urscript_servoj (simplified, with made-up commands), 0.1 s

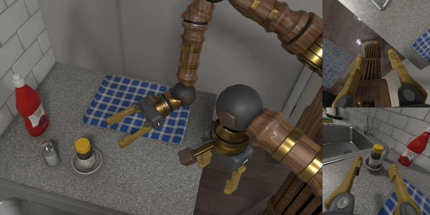R joints 130 43 0 117 154 -60 -22, 559 -392 106, 97 -4 -24, -4 -100 0, 70. L joints 107 -8 93 64 -76 -97 -97, 451 -115 216, 0 -1 -100, 15 -99 1, 60. Torso joints 438. Camera 722 97 789, -34 -56 -76, -86 50 2
right: servoj([2.2754, 0.7517, 0.0025, 2.0465, 2.6907, -1.0478, -0.3902])
right: rq_move(77)
left: servoj([1.8619, -0.1477, 1.6197, 1.1249, -1.3259, -1.6876, -1.6981])
left: rq_move(101)
set_torso([0.438])

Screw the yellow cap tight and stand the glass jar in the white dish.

right: servoj([2.3000, 0.7598, -0.0154, 2.0717, 2.6849, -1.0539, -0.3963])
